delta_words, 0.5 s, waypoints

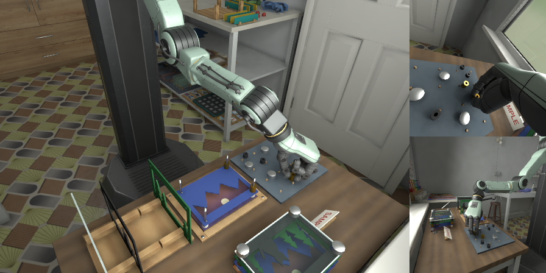R 251 552 546, 0 100 0, 100 0 -6, 5, tips 19 44 148, 31 66 150, 7 69 149, -13 50 70. Base. Camera 1304, 0 61 79, 100 -1 0

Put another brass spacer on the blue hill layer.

R left 32 up 43 near 35 cw 1 close 5t501511497i499493498m500495498r500501497 B500500500
